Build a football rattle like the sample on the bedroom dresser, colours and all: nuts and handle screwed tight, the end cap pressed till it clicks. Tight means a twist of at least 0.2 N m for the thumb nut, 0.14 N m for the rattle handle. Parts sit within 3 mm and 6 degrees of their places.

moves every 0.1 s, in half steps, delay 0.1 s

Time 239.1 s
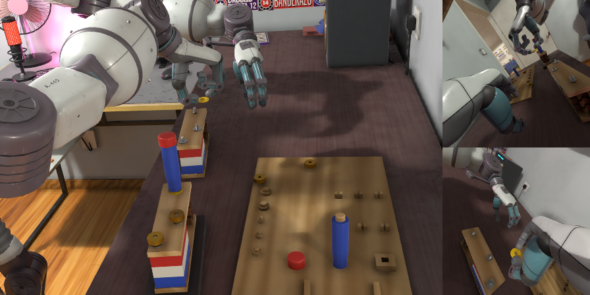C527 R479618531504600504589495545010t524536633i527576636m509556579e425574401 L506639568508591458483542589061t521482653i530402654m506401654e398580647

R469484627498560498500e551544680
R470512613496552499500e533546669
R474542596496544499500e513546646
R483564570496532499500e496544606
R487578545498522498500e485540567
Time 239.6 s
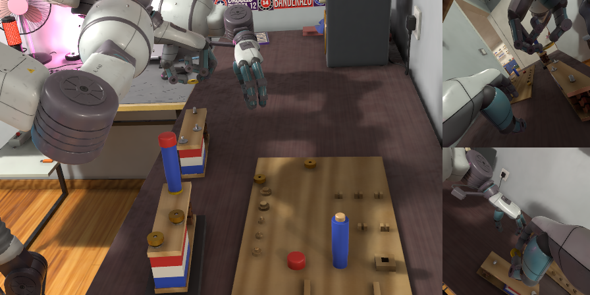C527 R472620558505600502600495502010t524536633i527576636m509556579e434585440 L506640569508590458483543589061t521482653i530402654m506401654e398581647

R494580521
R497570507500504498500
R498546502
R498524500
R498506502500500500500
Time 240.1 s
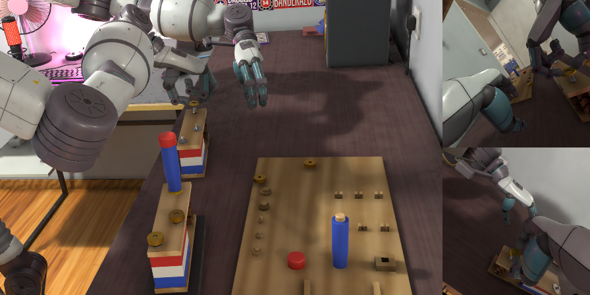C527 R471635562506600500600495495010t524536633i527576636m509556579e430593449 L506639568508591458483542589061t521482653i530402654m506401654e398580647

hold
hold
hold
hold
R500502498510500498500
R497506496518500497500
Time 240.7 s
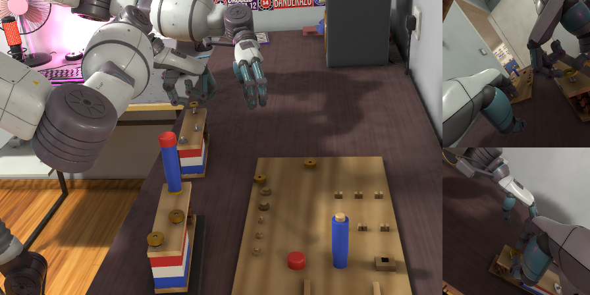C527 R471636562505600500600495495010t524536633i527576636m509556579e430594449 L506639569508591458483542589061t521482653i530402654m506401654e398580647

R497514494516500497500e484514468
R499516496e491508483
R500518500e495504495
R500522502502500500500e494508499
R500520502
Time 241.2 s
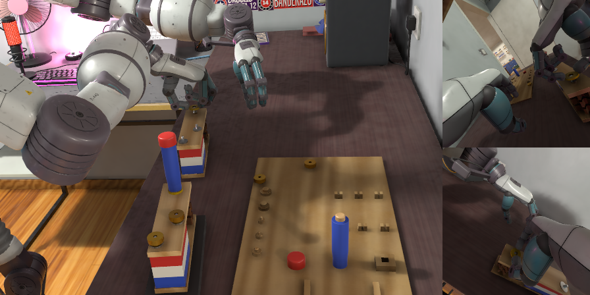C527 R471638562507599509600493494010t524536633i527576636m509556579e427597444 L506639568508591458483542589061t521482653i530402654m506401654e398580647

R500518500
R502510498
hold
Rt500503499i501495497
hold
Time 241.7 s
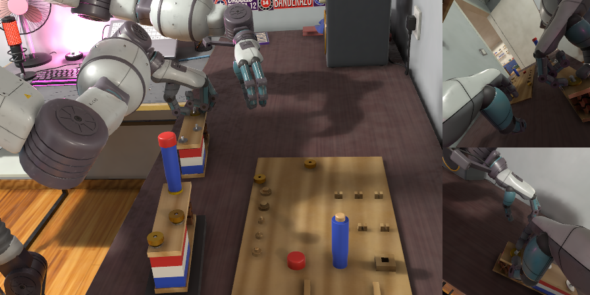C527 R471642562507599510600493494010t524536633i527576636m509556579e426598444 L506639568508591458483542589061t521482653i530402654m506401654e398580647

hold
hold
hold
Rt500502499i500498499
Rt500500499i500500501
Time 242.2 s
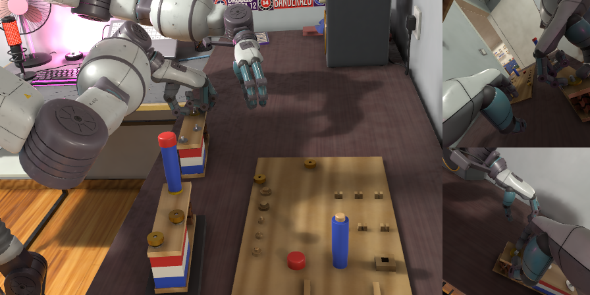C527 R471642562507599510600493494010t524536634i527576635m509556579e426598444 L506639569508591458483542589061t521482653i530402654m506401654e398580647

Rt500499500i500501500
hold
Rt500498500i500502499
R500496500t500498500i500502500
R500482500t500494501i499505500m500500501
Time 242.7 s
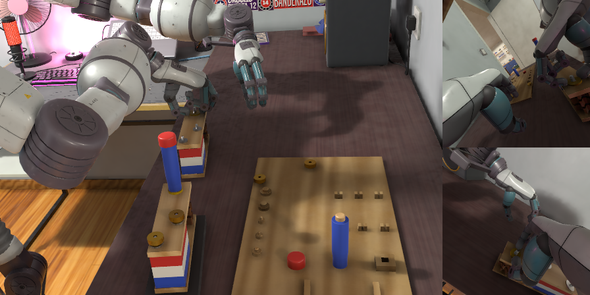C527 R471642562507599510600493494012t524534633i527577635m509556579e426598444 L506639569508591458483542589061t521482653i530402654m506401654e398580647

R500464500t500494500i499508500m500499506
R500448500t500496500m500498509e517478505
R500440502t500500499i499505500m500498509e521474506
R500444502m500500507
R500460500m500501505
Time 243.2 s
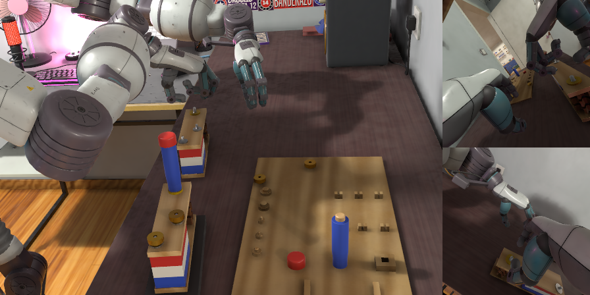C527 R471631562508599510600493494020t524529633i526586635m509554588e429594444 L506639569508591458483543589061t521482653i530402654m506401654e398580647

R500478500t500501500m500501504
R500492500498500500500
hold
R500500500
hold
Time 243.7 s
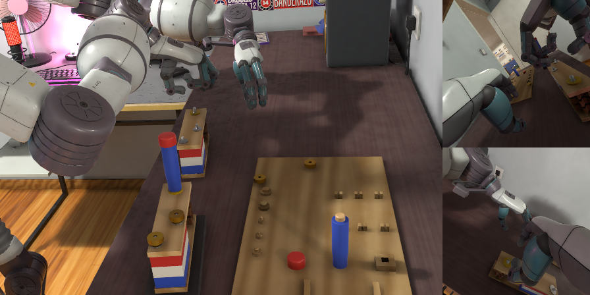C527 R471627562507599509600493494020t524530633i525586635m509555593e430593445 L506639569508591458483542589061t521482653i530402654m506401654e398580648

Rt500499502i500502503m500500501
Rt500493510i500510512m499501514
Rt501477519i501526519m498512538
Rt501465518i505536515m499546556
Rt500465509i508531506m501572546
Rt497478501m502554525
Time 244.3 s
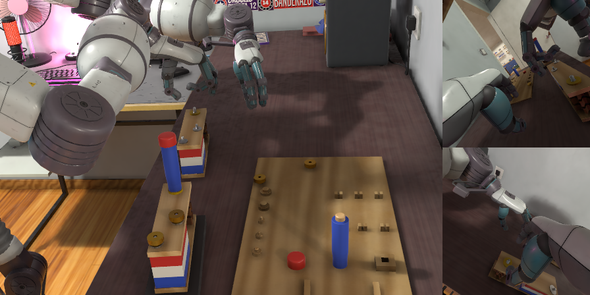C527 R471627562507599509600493494059t525510651i526612654m507566631e430593445 L506639569508591458483542589061t521482653i530402654m506401654e398580648

Ri505506499m502532504
Rt497495499m501514500
Ri501501500m500510499
hold
hold
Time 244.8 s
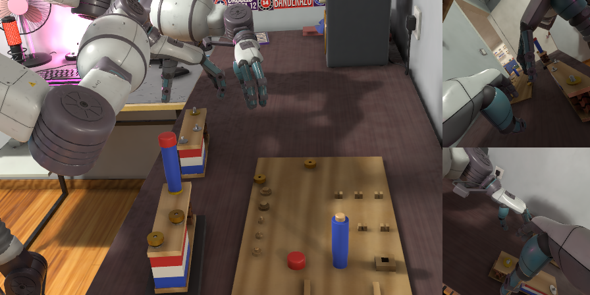C527 R471627562507599509600493494119t521486652i534630654m509629655e430593445 L506639569508591458483542589061t521482653i530402654m506401654e398580648

R512494474496486503500t500503501i500497501m500496500
R527486443491468506500t500507502i500494501m500493500e512458425
R545478407487450508500t500510501i500491500m500490500e512432380
R554476387487436508500t500511501i500491500m500489500e504418357
R555478373491426506500t500511500m500489500e485416340
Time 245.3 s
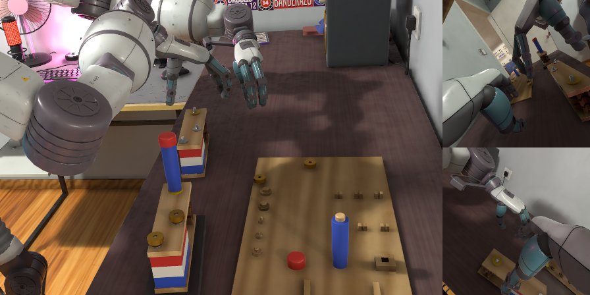C527 R475625553503600504599496513110t522492653i534622656m509624654e432586433 L506639569508590458483543589061t521482653i530402654m506401654e398580648

R553480371494420503500t500510500i500495499m500489500e471418343
R550482376500422502500t500510500i500493500m500490500e464422360
R547486382502426502500t500504500i500490500m500495500e466420384
R542488391503434504500t500503500i500496500m500496500e472420407
R542486402502440502500t500503500i500497500e478432433
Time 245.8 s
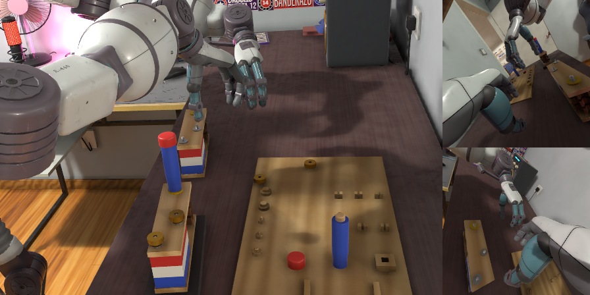C527 R487621523500600498571501571082t522507654i534610655m509608654e427566398 L506640568508591458483542589061t521482653i530402654m506401654e398581647

R541488408503442504500i500501500m500498500
R537490406503442504500t500499500i500501500
R535488405502440502500t500501500i500498500
R530490402502440502500t500509500i500496500m500495500
R525492398502436502500t500500499i500501500m501500500e499488494
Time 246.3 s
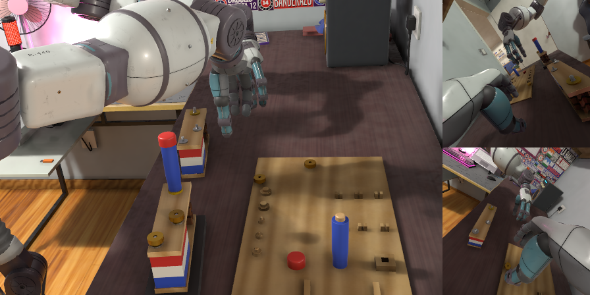C527 R496618502500600499531501595078t522509654i534608655m509606654e422555386 L506640569508591458483543589061t521482653i530402654m506401654e398580647

R522494391500432502500t500499500i500500499m500501500e506484501
R518492379500426502500e511484506
R508496369498420502500i500499500e512490510
R499500362498418502500e512488510
R488500360498416502500e511484506
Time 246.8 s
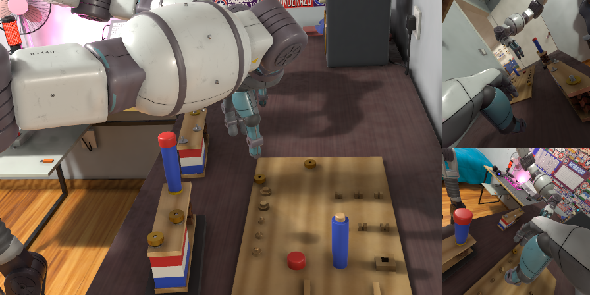C527 R501617471501600501466499594077t521509653i534607654m509606654e423553386 L506640569508591458483542589061t521482653i530402654m506401654e398580647

R480502361496418503500e508480501
R475504362496418501500e503480495
R460504375496420501500e489480484
R439506391496424503500e474482466
R414512425496434503500e462484454
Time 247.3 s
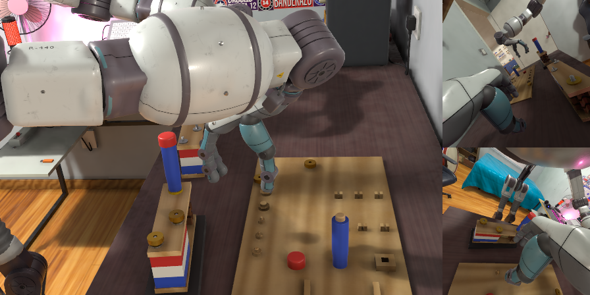C527 R496617438501600502413500550077t521509653i534607655m509606654e422549384 L507639569508591458483543589061t521482653i530402654m506401654e398580647

R398514463496448503500e454474445
R393510494496462501500e453472449
R390516509496470503500e454486455
R411526513498480502500e462502470
R447538509500488502500e479512485
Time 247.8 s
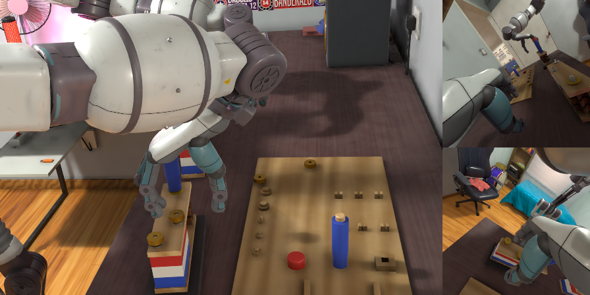C527 R472621428501600500400501509077t521509654i534607655m509606654e411544371 L506639569508591458483543589061t521482653i530402654m506401654e398580647

R478536502
R492526499
R500506500500500502500
hold
hold
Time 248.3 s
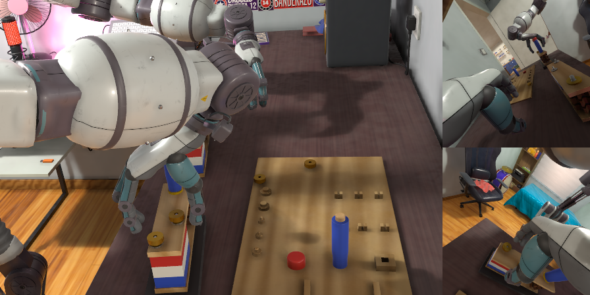C527 R465627429500600500400500504077t521509654i534607655m509606654e408546369 L507639568508591458483543589061t521482653i530402654m506401654e398580648

R500500500
hold
hold
hold
R500512502
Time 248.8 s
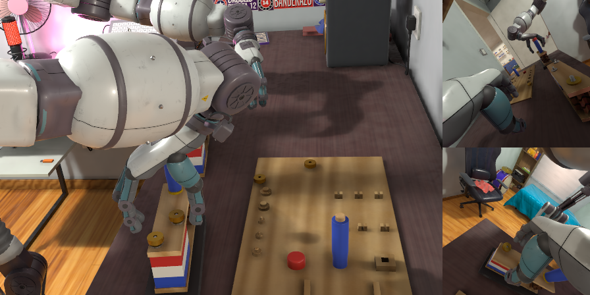C527 R465627429500600500400500504077t521509654i534607655m509606654e408547369 L506639569508591458483542589061t521482653i530402654m506401654e398580647

R501526504
R499536504
R500534502
R500526500500500498500
R500518500
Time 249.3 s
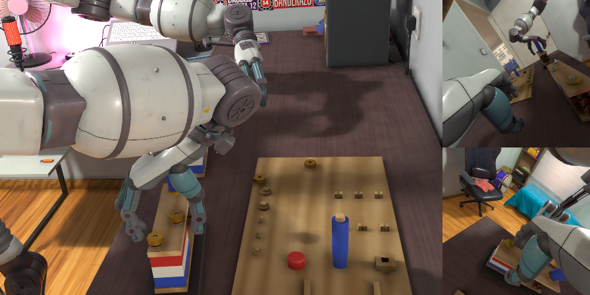C527 R465633430500600500400500504077t521509654i534607655m509606654e409549370 L506640569508591458483542589061t521482653i530402654m506401654e398580647

R500510500
R500504500
hold
hold
Rt500503500i500497500m500497500
Rt500504500i500496500m500495500
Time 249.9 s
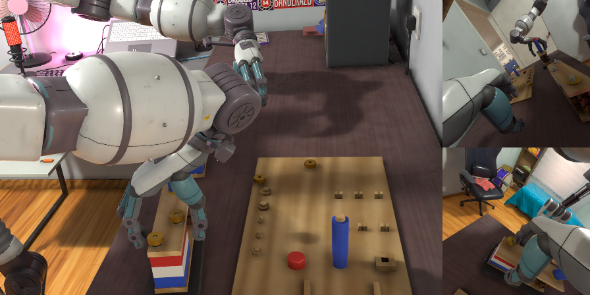C527 R465636430501600500400501504077t521509654i534606655m509606654e409550371 L506639569508591458483542589061t521482653i530402654m506401654e398580647

hold
Rt500504500i500496500m500495500
Rt500504500i500495500m500495500
Rm500495500
Rt500504500i500495500m500495500
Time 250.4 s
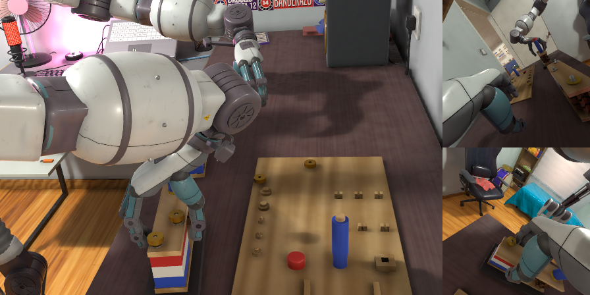C527 R465636430501600500400501504064t522515654i534600655m509599655e409550371 L506639569508591458483542589061t521482653i530402654m506401654e398580647

Rt500504500i500495500m500495500
Ri500495500m500499500
Rt500504500i500494500
Rt500504500i500499500m500501500
R502500498t500504500
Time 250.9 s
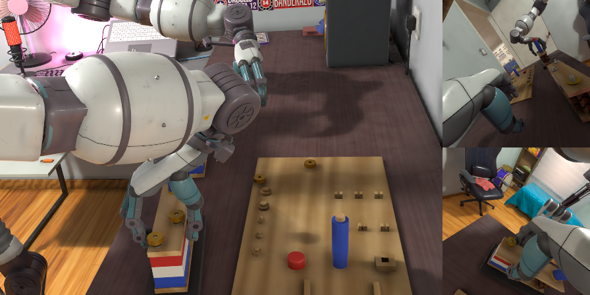C527 R465636430501600500400501504055t522520654i534595655m509596655e409550371 L506639569508591458483543589061t521482653i530402654m506401654e398580647

R501500492500504500500t500505500
R502500486500506500500t499504500
R501500482500508500500t500505500
R501500482500506500500t501509499i500494499m500494499
R501500480500506500500t502519496i499488498m500488497
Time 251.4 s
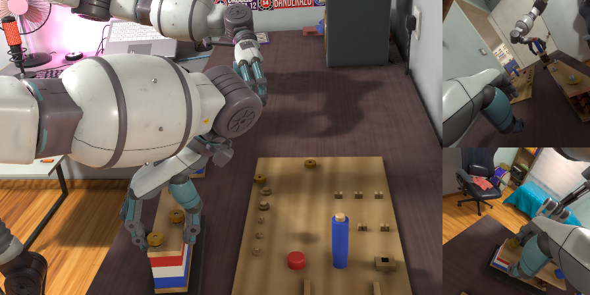C527 R465636427501600500400501508052t521525654i534596655m509597655e408550370 L506639569508591458483543589061t521482653i530402654m506401654e398580648

R501500480500506500500t503528493i499483497m500484496
R501500480500508500500
R501500480500508500500t504529492i498483497m499483496e492490491
R501500480500508500500t505529492i498484497
R501500482500508500500
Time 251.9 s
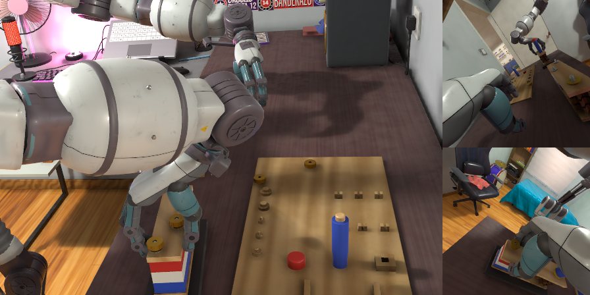C527 R465636423500600500401500514048t520526653i534593655m509596655e405549368 L506639569508591458483543589061t521482653i530402654m506401654e398580648

R500500488
hold
hold
hold
R499500492500504500500
R497500484500508500500
